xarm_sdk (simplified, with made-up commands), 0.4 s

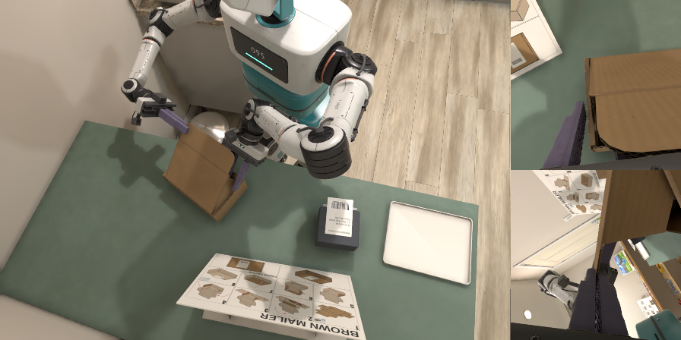R 403 -98 198, -5 100 0, -63 -3 -77, 3. L 429 104 113, 65 3 -76, 9 -100 4, 28. Base. Camera 566 469 1023, -22 -34 -91, -67 74 -11
right.set_servo_cartesian([403.1, -97.8, 198.0, -90.0, 39.3, 3.0])
right.set_gripper_position(18)
left.set_servo_cartesian([428.8, 104.0, 113.5, 177.3, -40.6, 6.8])
left.set_gripper_position(186)
base.move(0.0, 0.0, 0.0)

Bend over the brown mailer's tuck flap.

right.set_servo_cartesian([402.8, -97.6, 197.4, -90.1, 39.4, 2.9])
right.set_gripper_position(0)
left.set_servo_cartesian([405.5, 104.1, 122.9, 179.4, -35.7, 4.5])
left.set_gripper_position(184)
